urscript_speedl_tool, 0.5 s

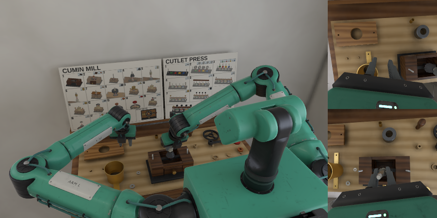R 33 786 877, -16 91 39, 92 0 38, 22. L -175 769 884, 1 94 33, 100 0 -2, 34. Camera 932, 0 55 84, 100 0 0

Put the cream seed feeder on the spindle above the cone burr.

speedl(in_tool([-0.003, 0.000, 0.005, -0.01, 0.01, 0.01]), a=5) # right
rq_move(255) # right
speedl(in_tool([0.000, 0.000, 0.000, 0.00, 0.00, 0.00]), a=5) # left
rq_move(177) # left
